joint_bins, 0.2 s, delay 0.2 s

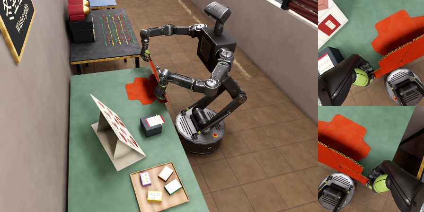R joints 68 48 -60 88 83 -95 44, 478 -238 128, -58 25 -78, 80 -1 -60, 0, tips 15 38 124, 21 52 126, 4 53 125, -13 51 121, -28 49 109. L joints 82 50 -82 89 93 -82 47, 479 217 126, -56 -26 -79, -81 1 58, 0, tips 15 -41 124, 21 -55 125, 4 -56 124, -13 -56 122, -28 -53 109. Torso joints 380. Base. Camera 867 1430 1198, -20 -70 -68, -97 25 3

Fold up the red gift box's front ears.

119 144 132 158 110 150 138 0 128 128 128 128 128 128 128 128 128 128 128 128 128 128 128 123 145 130 160 102 149 144 0 128 128 128 128 128 128 128 128 128 128 128 128 128 128 128 128 128 128 128
